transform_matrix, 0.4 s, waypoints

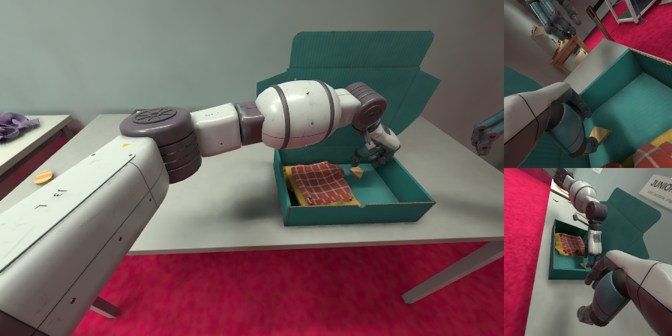R 565 -635 206, 0 0 -100, 58 81 0, 50, tips 21 23 153, 30 93 155, 6 93 154. L 708 -425 70, 25 -2 -97, -2 100 -3, 44, tips 21 -26 153, 30 -90 155, 6 -91 154. Base. Head -5 42. Camera 248 -7 490, 74 -7 -67, -9 -100 0
right matrix: -0.812 0.584 -0.002 0.565 0.584 0.812 0.000 -0.635 0.002 -0.001 -1.000 0.206; gripper: 0.050; thumb: 0.021 0.023 0.153; index: 0.030 0.093 0.155; middle: 0.006 0.093 0.154
left matrix: -0.969 -0.017 0.248 0.708 -0.023 0.999 -0.022 -0.425 -0.248 -0.027 -0.968 0.070; gripper: 0.044; thumb: 0.021 -0.026 0.153; index: 0.030 -0.090 0.155; middle: 0.006 -0.091 0.154
base: 0.000 0.000 0.000
head: -0.089 0.734

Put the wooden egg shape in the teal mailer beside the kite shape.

left matrix: -0.984 -0.028 0.173 0.675 -0.031 0.999 -0.015 -0.390 -0.173 -0.020 -0.985 0.135; gripper: 0.047; thumb: 0.021 -0.024 0.153; index: 0.030 -0.091 0.155; middle: 0.006 -0.092 0.154
head: -0.090 0.732
